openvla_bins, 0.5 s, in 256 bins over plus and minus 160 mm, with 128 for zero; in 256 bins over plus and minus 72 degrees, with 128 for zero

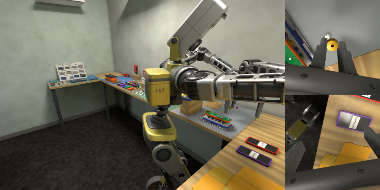R 456 81 647, 4 94 33, 90 11 -42, 110. L 591 73 939, 4 94 33, 100 -3 -3, 20. Base. Camera 498, -4 -94 -33

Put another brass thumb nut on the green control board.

128 128 128 128 128 128 255 79 138 56 129 159 139 1 128 128 128
